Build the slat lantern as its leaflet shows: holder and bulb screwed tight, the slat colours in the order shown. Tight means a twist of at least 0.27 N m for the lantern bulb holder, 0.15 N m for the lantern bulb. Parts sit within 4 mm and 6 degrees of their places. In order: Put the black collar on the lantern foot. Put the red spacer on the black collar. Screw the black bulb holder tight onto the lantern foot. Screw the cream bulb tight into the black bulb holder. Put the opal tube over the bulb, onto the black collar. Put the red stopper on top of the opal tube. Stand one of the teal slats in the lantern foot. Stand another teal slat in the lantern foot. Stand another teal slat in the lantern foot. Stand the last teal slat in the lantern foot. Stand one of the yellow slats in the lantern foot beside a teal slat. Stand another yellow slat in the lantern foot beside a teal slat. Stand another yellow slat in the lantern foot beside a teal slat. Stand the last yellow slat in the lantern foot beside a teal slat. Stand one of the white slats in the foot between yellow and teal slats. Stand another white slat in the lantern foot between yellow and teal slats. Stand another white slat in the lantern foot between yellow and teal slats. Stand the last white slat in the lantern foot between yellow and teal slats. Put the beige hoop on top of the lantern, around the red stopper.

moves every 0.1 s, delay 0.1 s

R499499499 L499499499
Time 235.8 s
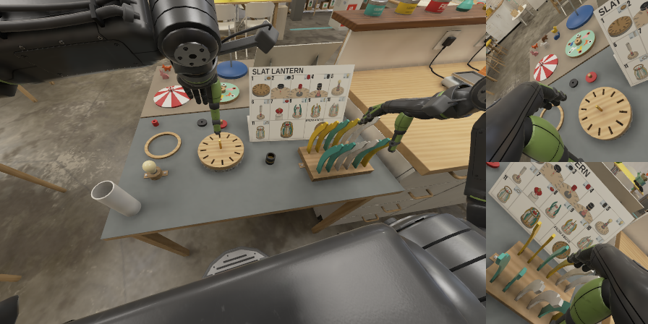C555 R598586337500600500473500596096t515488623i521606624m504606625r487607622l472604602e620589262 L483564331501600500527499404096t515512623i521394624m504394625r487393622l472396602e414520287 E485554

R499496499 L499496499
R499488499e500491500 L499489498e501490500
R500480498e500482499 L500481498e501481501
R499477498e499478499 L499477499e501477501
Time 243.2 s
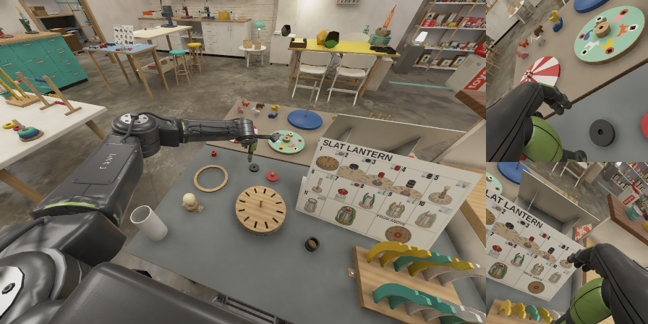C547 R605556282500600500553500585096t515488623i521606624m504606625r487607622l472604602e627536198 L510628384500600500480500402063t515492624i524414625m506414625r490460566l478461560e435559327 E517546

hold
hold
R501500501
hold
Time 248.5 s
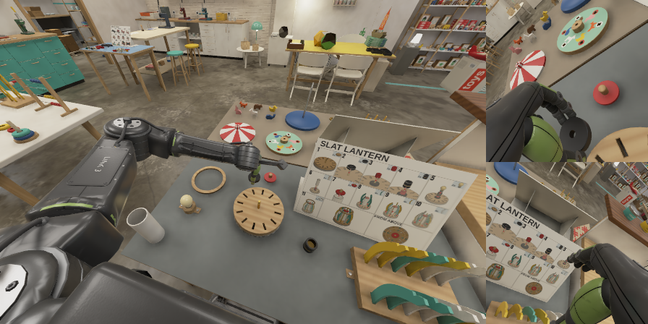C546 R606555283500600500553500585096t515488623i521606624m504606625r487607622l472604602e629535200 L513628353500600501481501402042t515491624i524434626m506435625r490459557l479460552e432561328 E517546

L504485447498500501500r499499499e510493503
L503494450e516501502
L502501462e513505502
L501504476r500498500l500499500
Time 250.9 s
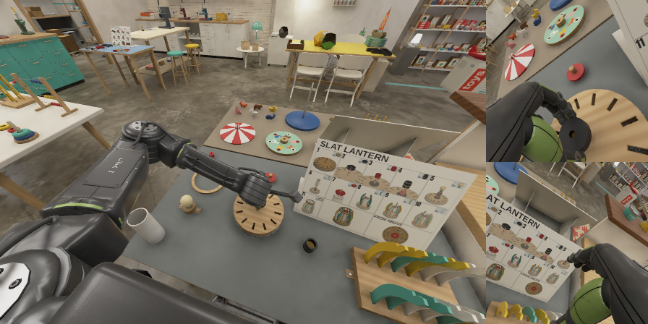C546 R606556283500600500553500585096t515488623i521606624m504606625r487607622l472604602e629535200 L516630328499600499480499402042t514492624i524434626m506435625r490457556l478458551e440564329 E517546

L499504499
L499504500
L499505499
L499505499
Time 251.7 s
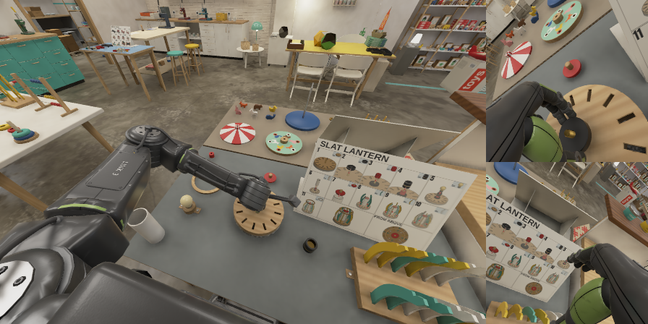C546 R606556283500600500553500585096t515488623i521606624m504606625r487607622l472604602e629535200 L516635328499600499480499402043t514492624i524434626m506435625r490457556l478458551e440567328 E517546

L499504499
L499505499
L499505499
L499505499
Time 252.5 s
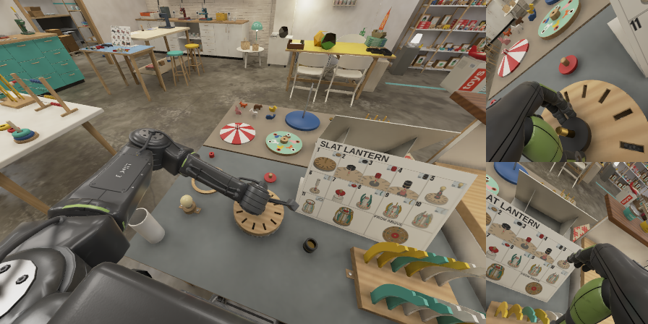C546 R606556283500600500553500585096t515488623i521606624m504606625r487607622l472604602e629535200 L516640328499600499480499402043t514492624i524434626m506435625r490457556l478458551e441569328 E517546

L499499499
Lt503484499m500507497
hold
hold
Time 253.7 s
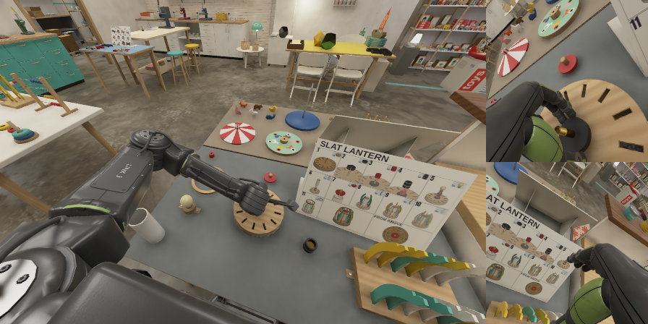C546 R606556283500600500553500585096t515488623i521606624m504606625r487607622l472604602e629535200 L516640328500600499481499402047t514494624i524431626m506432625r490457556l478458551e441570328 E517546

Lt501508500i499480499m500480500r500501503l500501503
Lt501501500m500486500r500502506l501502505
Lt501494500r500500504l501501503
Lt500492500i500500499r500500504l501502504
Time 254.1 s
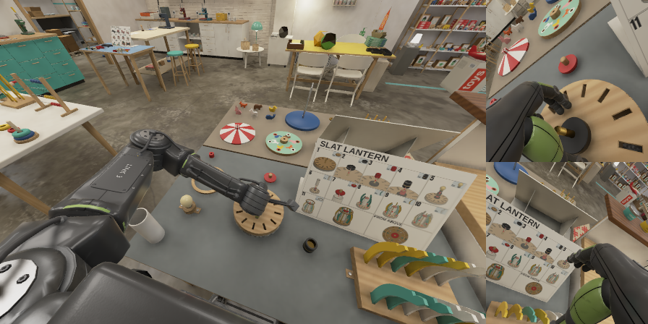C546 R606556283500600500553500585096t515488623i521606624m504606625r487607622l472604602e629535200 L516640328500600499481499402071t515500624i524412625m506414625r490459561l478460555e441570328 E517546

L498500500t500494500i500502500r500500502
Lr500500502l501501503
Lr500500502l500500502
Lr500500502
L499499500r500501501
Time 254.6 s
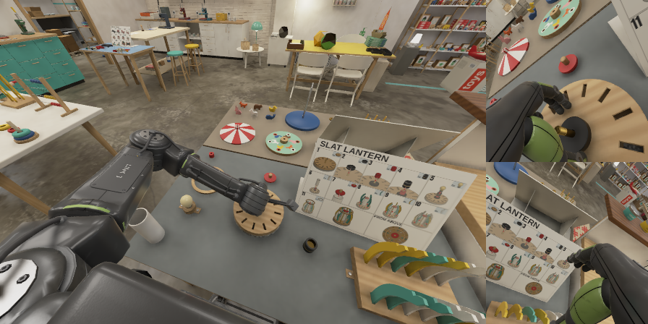C546 R606556283500600500553500585096t515488623i521606624m504606625r487607622l472604602e629535200 L516640328499600499481499402064t515493624i524414625m506414625r490458565l479461559e441570328 E517546

L498496500r500501501
L498491500500501500500
L494486502500502500500i500506500m500510500
L487484505500504500500
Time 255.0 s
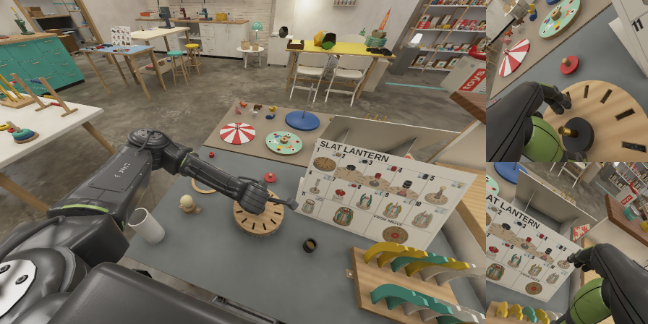C546 R606556283500600500553500585096t515488623i521606624m504606625r487607622l472604602e629535200 L516638328499600499480499402064t515493624i524414625m506414625r490459566l478461559e440569328 E517546

L477484511500506499500i500506500m500505500
L467487520500508499500i500505500m500503500e455480492
L460490528500509500500t500499500i500500501m500501500
L459491534500508500500t500494500i500501500m500504499r500500499
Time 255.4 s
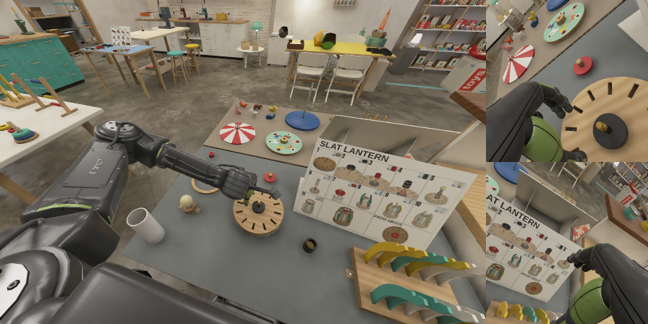C546 R606556283500600500553500585096t515488623i521606624m504606625r487607622l472604602e629535200 L505632335499600499471499404055t515492624i524422625m506423625r490459566l478461559e427563326 E517546

L461493539500506499500t500495500i500503500m500501500r500501500
L464495542500505499500t500494500
L466497545500503500500t500495500r500500501e475489486
L468498547501502500500t500499500i501500500e486491491
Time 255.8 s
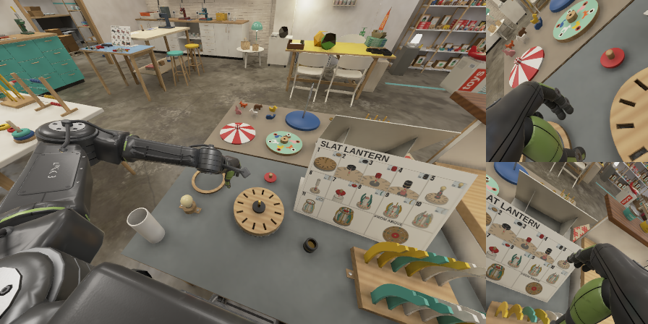C546 R606555283500600500553500585096t515488623i521606624m504606625r487607622l472604602e629535200 L487630356500600499462499408047t515486624i523424625m506424625r490460566l478461559e406556317 E517546

L470499548t500494500i500503500m500503500r500500499
L471501548501499500500t500497500i500500501m499500500r499500500
L472503549501497500500t500495500i499502500m500502500r500500499
L474505549501496499500t499500500i500499500m500498500r500500501
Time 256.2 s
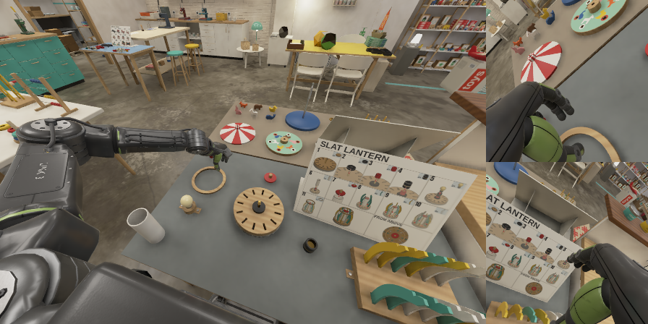C546 R606556283500600500553500585096t515488623i521606624m504606625r487607622l472604602e629535200 L476631374499600499462499408042t515482624i524425626m506426625r490460566l478461559e404555316 E517546

L475506549501495499500
L475508549501494500500t500501500e519505512
L475510547501493500500e523505513
L476513544501491500500e525512512
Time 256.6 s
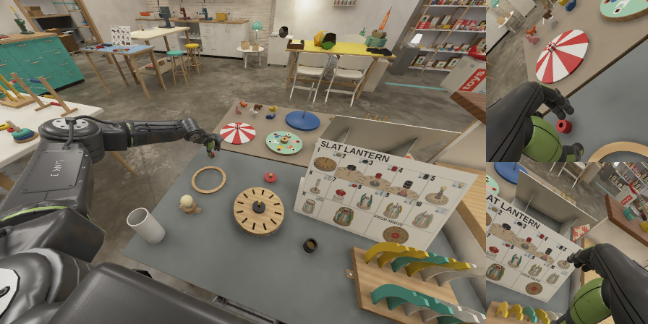C546 R606555283500600500553500585096t515488623i521606624m504606625r487607622l472604602e629535200 L466635396500600499469499405043t515482624i524425626m506424625r490460566l478461559e409556319 E517546

L480513535501491500500
L486512523501494501500
L492506512501496501500
hold
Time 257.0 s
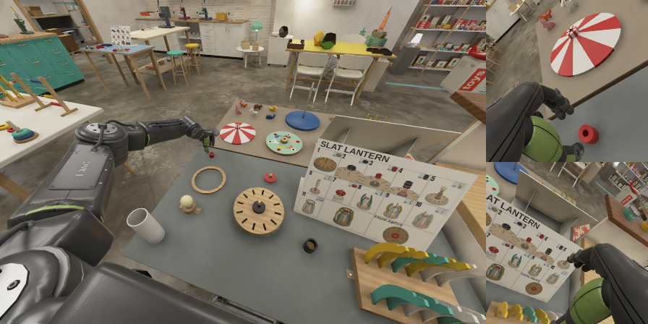C546 R606556283500600500553500585096t515488623i521606624m504606625r487607622l472604602e629535200 L458641409500600500479500402043t515482624i524425626m506424625r490460566l478461559e419562323 E517546

hold
hold
hold
hold
hold
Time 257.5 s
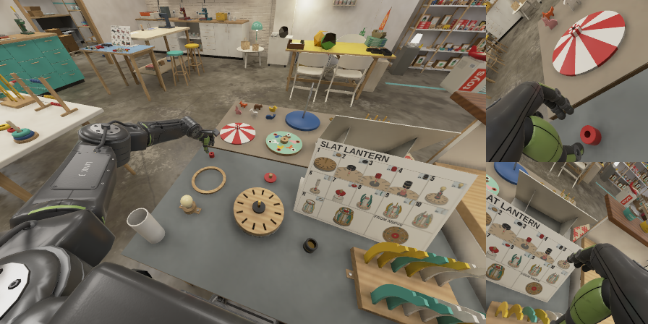C546 R606556283500600500553500585096t515488623i521606624m504606625r487607622l472604602e629535200 L458641410500600500481500402043t515482624i524425626m506424625r490460566l478461559e420563323 E517546

L501499499
hold
hold
hold
L502503496
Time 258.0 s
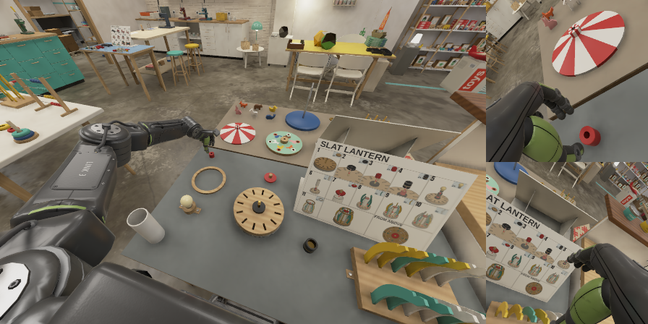C546 R606556283500600500553500585096t515488623i521606624m504606625r487607622l472604602e629535200 L458641410500600500481500402043t515482624i524425626m506424625r490460566l478461559e420563323 E517546

L505507493500500499500
L505514493
L503518495
L502516497
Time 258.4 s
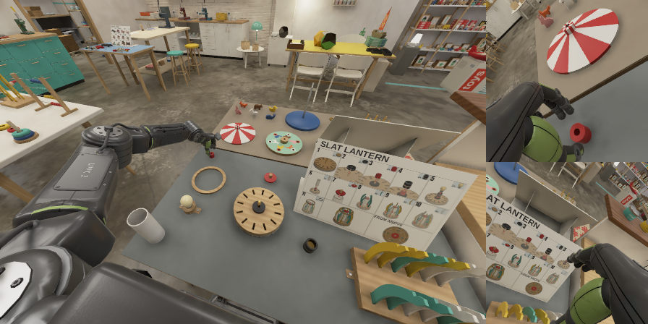C546 R606556283500600500553500585096t515488623i521606624m504606625r487607622l472604602e629535200 L460646408500600500481500402043t515482624i524425626m506424625r490460566l478461559e420564323 E517546

L501511499t500495500i500506500m500505500
L500505499
Lt500495500i500506500m500505500
L499499499t500496500i500506500m500505500
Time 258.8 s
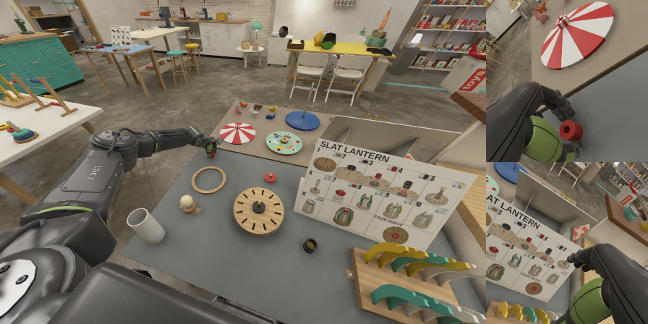C546 R606556283500600500553500585096t515488623i521606624m504606625r487607622l472604602e629535200 L460650408501600500481500402034t515478624i524430626m506428625r490460566l478461559e422568323 E517546

Lt500496500i500506500m500505500
Lt500496500i500506500m500505500
Lt500496500i500506500m500505500
Lt500495500i500506500m500505500
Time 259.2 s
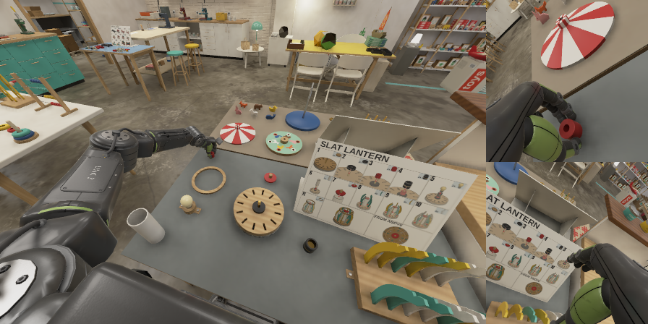C546 R606556283500600500553500585096t515488623i521606624m504606625r487607622l472604602e629535200 L460650408501600500481500402024t515474625i524436626m506434625r490460566l478461559e422568323 E517546

Lt499500500i500501500m500505500
Lt500494499i499503499m500502499r500500499
Lt501488497i499505498m500504498r500500497l501500498
Lt502483495i499508497m500505497
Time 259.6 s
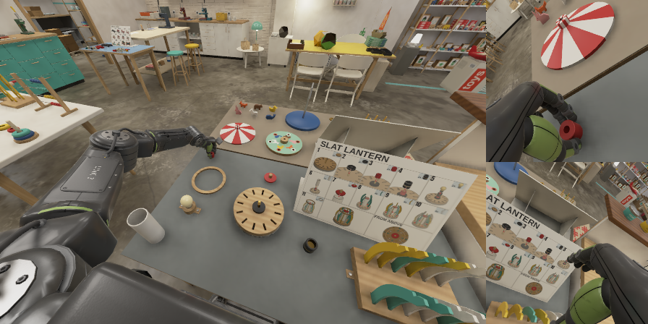C546 R606556283500600500553500585096t515488623i521606624m504606625r487607622l472604602e629535200 L460650408500600500481500402022t515474625i524438626m506436626r490460566l478461559e422568324 E517546

Lr500500497l501499497
L500498499t501484496i498509498m500508497r500500497
L502493496r500500497l501500498
L505487491i498509497r500500497l500500498
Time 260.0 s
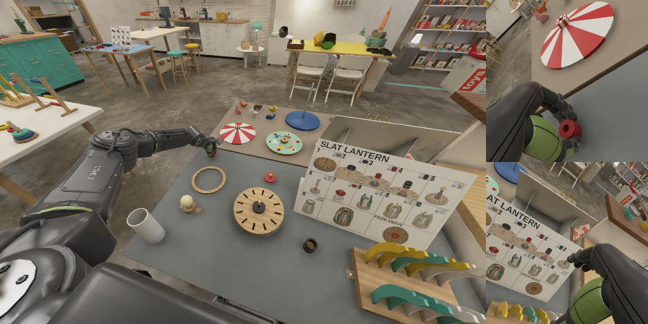C546 R606556283500600500553500585096t515488623i521606624m504606625r487607622l472604602e629535200 L460650407500600500481500402020t515472624i524438626m507436625r490460562l479460556e422568323 E517546

L513482479e488483499
L522478468500499500500t502484496r500500497l500500498e485478496
L528476460
L531476456499499500500i499508498r500499497l500499498
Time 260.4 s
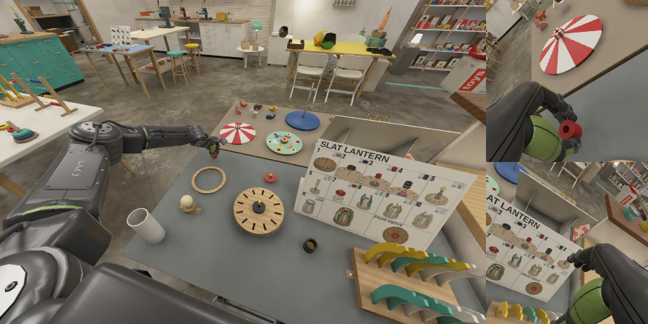C546 R606556283500600500553500585096t515488623i521606624m504606625r487607622l472604602e629536200 L467642398500600501482501402020t515473625i524439625m507436625r490460559l479460554e416561322 E517546

L532479454499499500500
L533479454499499500500
L533480454499499500500m499507497r500499499l500499499e502490502
L532481453e508490504
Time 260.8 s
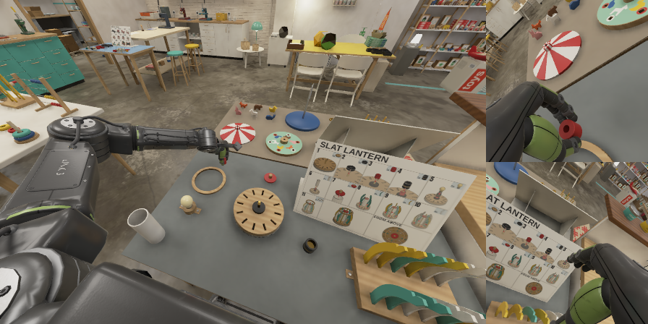C546 R606556283500600500553500585096t515488623i521606624m504606625r487607622l472604602e629536200 L481633379501600501483501401020t515473625i524439626m507436625r490459557l478459552e412557320 E517546

L532483452e510493505
L533483452499499500500r499498499e517493508
L533486451
L532486452
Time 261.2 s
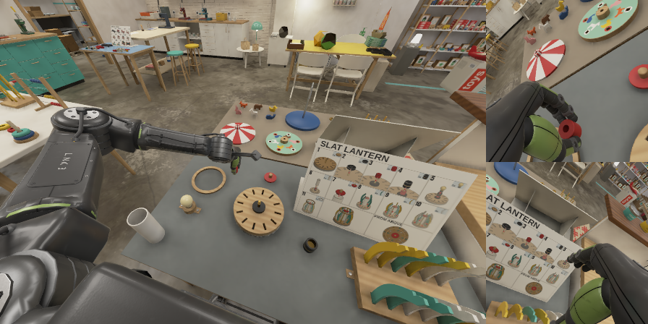C546 R606556283500600500553500585096t515488623i521606624m504606625r487607622l472604602e629535200 L497624356501600501485501401019t515472625i524440626m506436625r490457556l478458551e418552324 E517546

L532490452
L532493452500501501500e536498512
L530498454500502501500e541502510
L526503459499502501500e538505508
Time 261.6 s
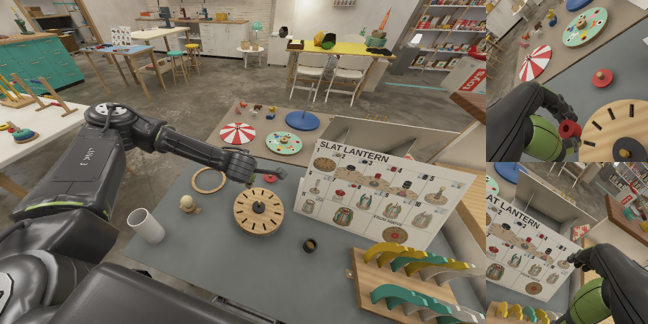C546 R606556283500600500553500585096t515488623i521606624m504606625r487607622l472604602e629536200 L509621337500600501484501401019t515472625i524440626m506436625r490457556l478458551e429553327 E517546

L518507470499502501500e529507505
L511506483500502500500
L503506492
hold
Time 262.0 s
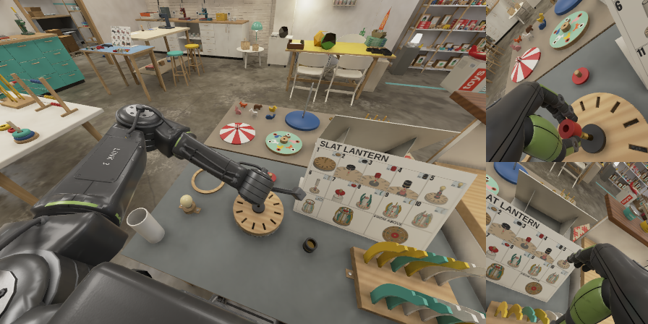C546 R606556283500600500553500585096t515488623i521606624m504606625r487607622l472604602e628535200 L516624327500600501481501402019t516472625i524441626m506436625r490457556l478458551e441555330 E517546

hold
hold
hold
hold
hold
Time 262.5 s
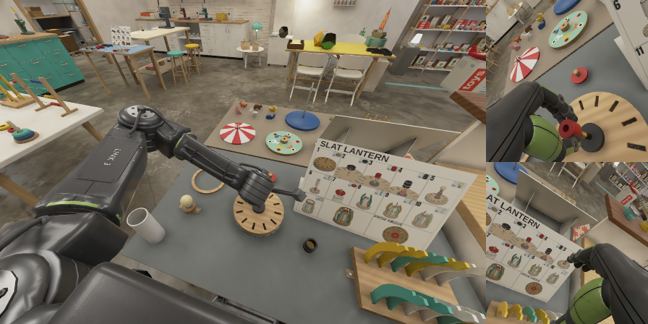C546 R606556283500600500553500585096t515488623i521606624m504606625r487607622l472604602e629535200 L516624326500600501481500402018t516472625i524441625m506436625r490457556l478458551e442555330 E517546

hold
L498499500
hold
hold
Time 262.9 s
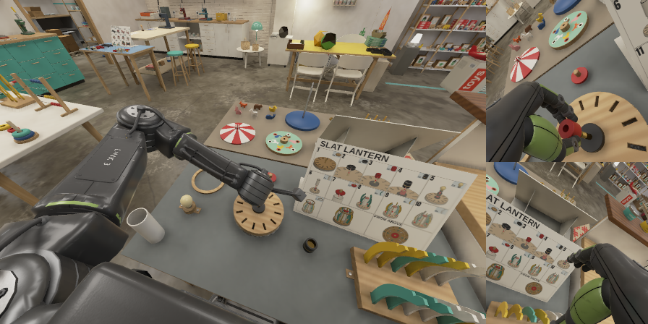C546 R606556283500600500553500585096t515488623i521606624m504606625r487607622l472604602e629535200 L516624327500600500481500402018t516472625i524441626m506436625r490457556l478458551e442555330 E517546

hold
L499500499
L499502500
L499504500
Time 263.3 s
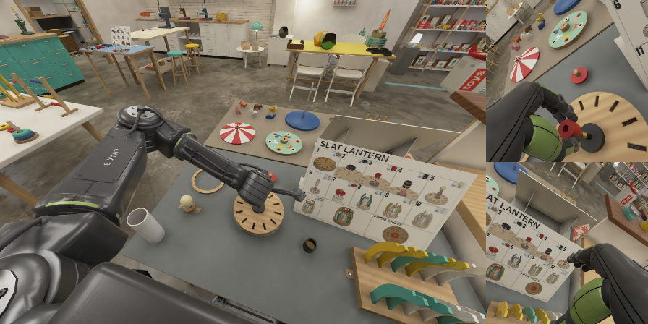C546 R606556283500600500553500585096t515488623i521606624m504606625r487607622l472604602e629535200 L516624327500600501481500402019t516472625i524440626m506436625r490457556l478458551e442555330 E517546

L499505499
L500505499
L500505500
L499504500
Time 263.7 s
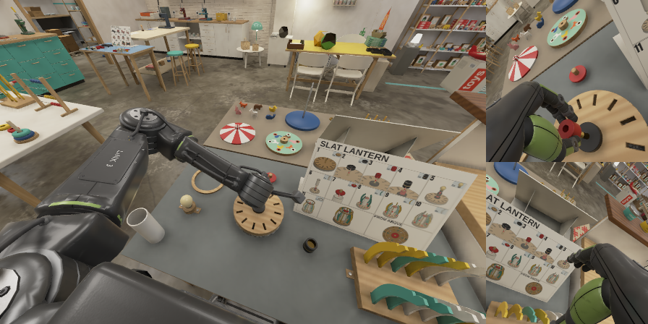C546 R606556283500600500553500585096t515488623i521606624m504606625r487607622l472604602e629535200 L516627327500600500481500402019t516472625i524440626m506436625r490457556l478458551e442557330 E517546

L499503499
L498503499
L499499500
hold
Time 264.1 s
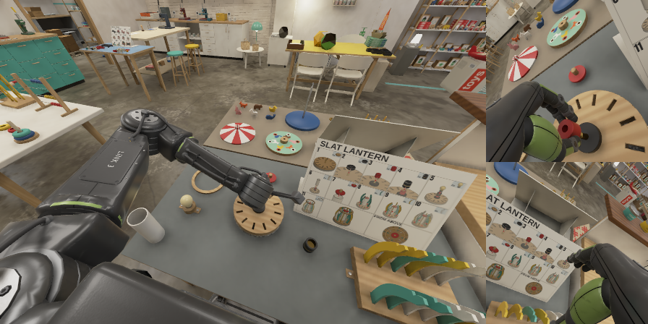C546 R606556283500600500553500585096t515488623i521606624m504606625r487607622l472604602e629535201 L516627327500600501481501402019t515472625i524440626m506436625r490457556l478458551e442558330 E517546

hold
hold
hold
hold
L498499499
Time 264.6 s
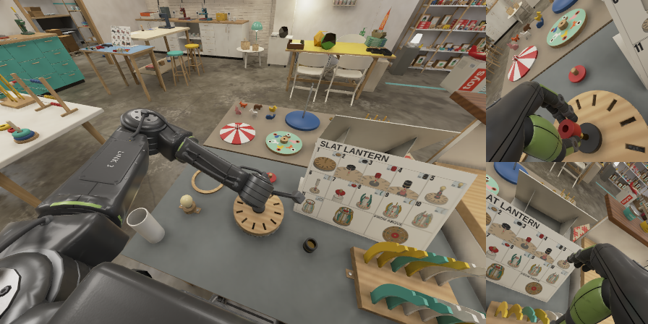C546 R606556283500600500553500585096t515488623i521606624m504606625r487607622l472604602e629535200 L516627327500600500481500402019t515472625i524440626m506436625r490457556l478458551e442557330 E517546

L498498499
L499497499
L499497499
L499497499
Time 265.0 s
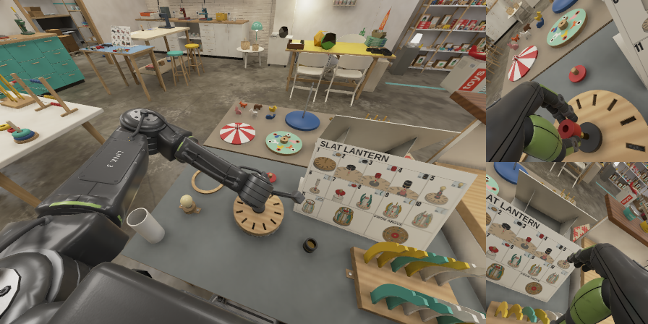C546 R606556283500600500553500585096t515488623i521606624m504606625r487607622l472604602e629535200 L516627327500600500481500402019t515472625i524440626m506436625r490457556l478458551e442557330 E517546

hold
hold
hold
L499500500
L499501500
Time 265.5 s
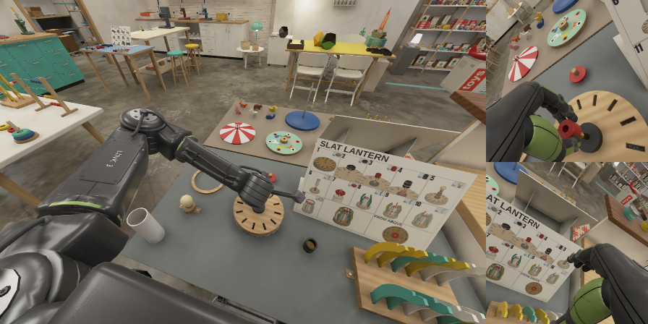C546 R606556283500600500553500585096t515488623i521606624m504606625r487607622l472604602e629535200 L516626327500600500481500402019t515472625i524440626m506436625r490457556l478458551e442557330 E517546

L499502499
L499503499
L499503499
L499503499
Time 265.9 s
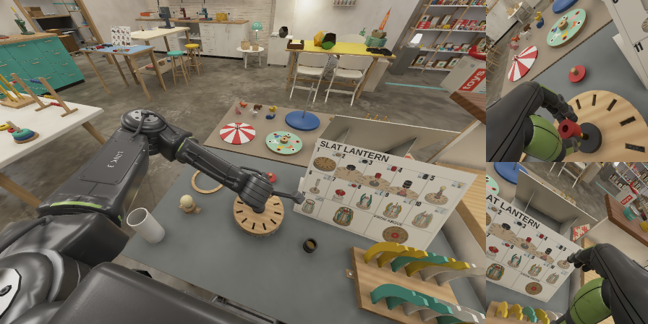C546 R606556283500600500553500585096t515488623i521606624m504606625r487607622l472604602e629535200 L516627327500600501481501402019t515472625i524440626m506436625r490457556l478458551e442558330 E517546

L499499499
hold
hold
hold
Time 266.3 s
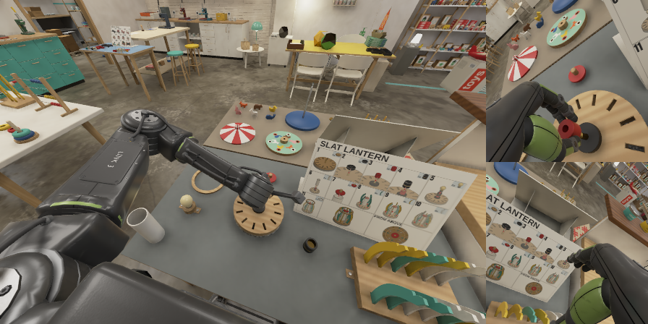C546 R606556283500600500553500585096t515488623i521606624m504606625r487607622l472604602e629535200 L517627327500600500481500402019t515472625i524440626m506436625r490457556l478458551e442558330 E517546

hold
hold
L499499499
L499498499
L499497499
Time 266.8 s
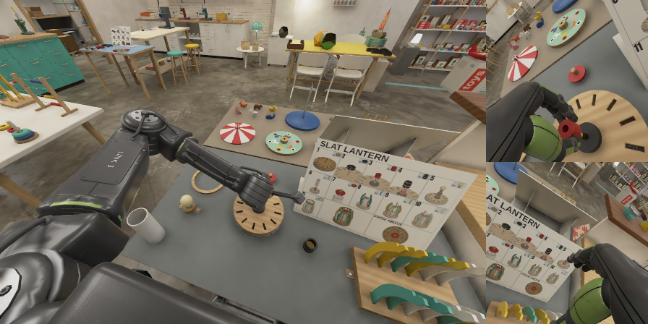C546 R606556283500600500553500585096t515488623i521606624m504606625r487607622l472604602e629535200 L516627327500600500481500402019t515472625i524440626m506436625r490457556l478458551e442558330 E517546

hold
hold
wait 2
L499501499
L499503499
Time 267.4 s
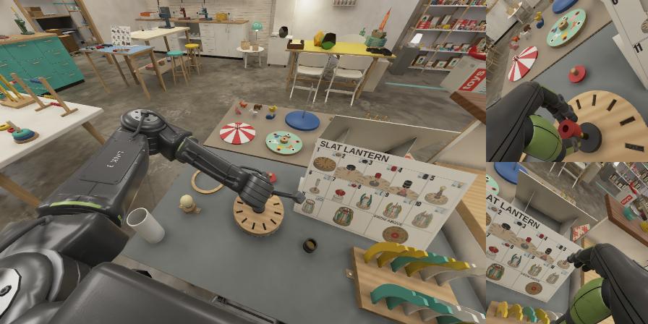C546 R606556283500600500553500585096t515488623i521606624m504606625r487607622l472604602e629535200 L517627327500600500481500402019t515472625i524440626m506436625r490457556l478458551e442557330 E517546

L499503499
L499503499
L499504499
L499499499
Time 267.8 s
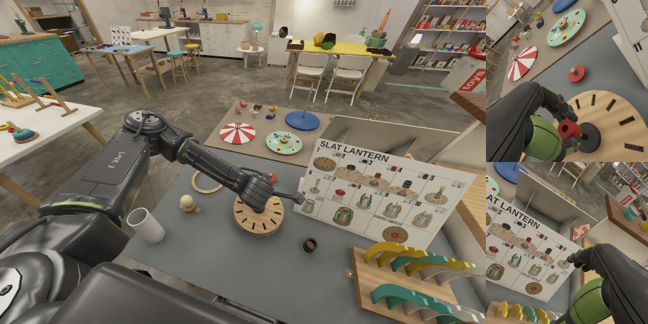C546 R606555283500600500553500585096t515488623i521606624m504606625r487607622l472604602e629535201 L517627327500600501481501402019t515472625i524440626m506436625r490457556l478458551e443558330 E517546

hold
hold
hold
hold
